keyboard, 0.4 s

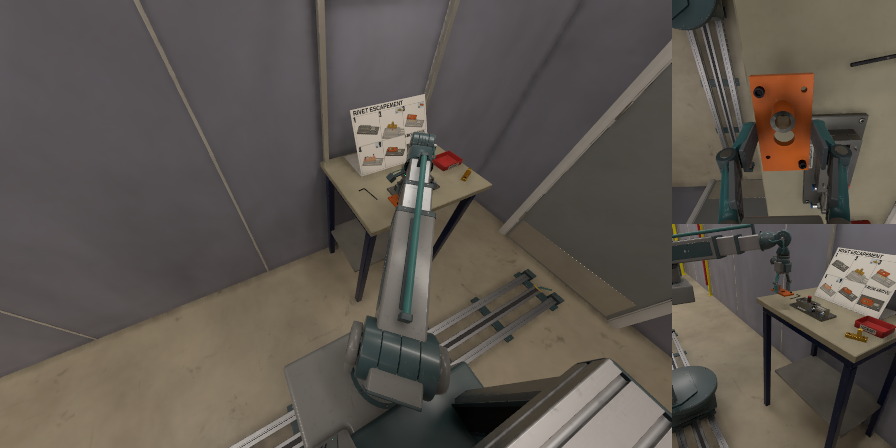R 277 623 665, 0 100 1, -43 -1 90, 58. Base. Camera 1558, 0 77 64, 100 0 0

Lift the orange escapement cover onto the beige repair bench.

> f42 s1 x6
